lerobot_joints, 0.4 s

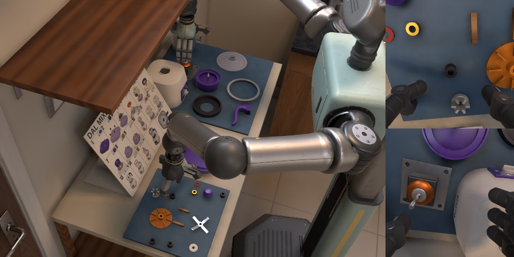R joints 115 47 -134 72 -71 23 22, 593 -467 172, -1 -1 -100, 0 100 -1, 81, tips 0 -50 145, 23 49 146, 0 49 146, -23 49 146. L joints 102 26 -124 96 -60 8 46, 544 157 78, 0 0 -100, 39 92 0, 59, tips 0 44 145, 23 -102 129, 0 -32 147, -23 -102 129. Torso joints 813. Base. Camera 427 989 1291, 5 -67 -74, -99 -13 5
{"right_j1.pos": 114.6, "right_j2.pos": 47.1, "right_j3.pos": -134.4, "right_j4.pos": 72.0, "right_j5.pos": -70.7, "right_j6.pos": 23.2, "right_j7.pos": 22.4, "right_grip.pos": 64, "right_thumb_x.pos": 0.0, "right_thumb_y.pos": -50.3, "right_thumb_z.pos": 145.1, "right_index_x.pos": 23.0, "right_index_y.pos": 48.7, "right_index_z.pos": 146.4, "right_middle_x.pos": 0.0, "right_middle_y.pos": 48.7, "right_middle_z.pos": 146.4, "right_ring_x.pos": -23.0, "right_ring_y.pos": 48.7, "right_ring_z.pos": 146.4, "left_j1.pos": 102.5, "left_j2.pos": 26.0, "left_j3.pos": -123.8, "left_j4.pos": 95.7, "left_j5.pos": -60.5, "left_j6.pos": 8.1, "left_j7.pos": 45.5, "left_grip.pos": 47, "left_thumb_x.pos": 0.0, "left_thumb_y.pos": 44.1, "left_thumb_z.pos": 145.1, "left_index_x.pos": 23.0, "left_index_y.pos": -102.2, "left_index_z.pos": 129.3, "left_middle_x.pos": 0.0, "left_middle_y.pos": -32.4, "left_middle_z.pos": 146.9, "left_ring_x.pos": -23.0, "left_ring_y.pos": -102.2, "left_ring_z.pos": 129.3, "t1.pos": 813.2, "forward.pos": 0.0, "left.pos": 0.0, "turn_left.pos": 0.0}

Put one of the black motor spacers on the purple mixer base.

{"right_j1.pos": 114.6, "right_j2.pos": 47.1, "right_j3.pos": -134.4, "right_j4.pos": 72.0, "right_j5.pos": -70.7, "right_j6.pos": 23.2, "right_j7.pos": 22.4, "right_grip.pos": 65, "right_thumb_x.pos": 0.0, "right_thumb_y.pos": -50.4, "right_thumb_z.pos": 145.1, "right_index_x.pos": 23.0, "right_index_y.pos": 48.8, "right_index_z.pos": 145.9, "right_middle_x.pos": 0.0, "right_middle_y.pos": 48.8, "right_middle_z.pos": 145.9, "right_ring_x.pos": -23.0, "right_ring_y.pos": 48.8, "right_ring_z.pos": 145.9, "left_j1.pos": 102.1, "left_j2.pos": 26.0, "left_j3.pos": -123.9, "left_j4.pos": 95.5, "left_j5.pos": -60.2, "left_j6.pos": 7.9, "left_j7.pos": 45.4, "left_grip.pos": 29, "left_thumb_x.pos": 0.0, "left_thumb_y.pos": 27.7, "left_thumb_z.pos": 145.1, "left_index_x.pos": 23.0, "left_index_y.pos": -101.5, "left_index_z.pos": 130.1, "left_middle_x.pos": 0.0, "left_middle_y.pos": -25.0, "left_middle_z.pos": 147.0, "left_ring_x.pos": -23.0, "left_ring_y.pos": -101.5, "left_ring_z.pos": 130.1, "t1.pos": 813.2, "forward.pos": 0.0, "left.pos": 0.0, "turn_left.pos": 0.0}
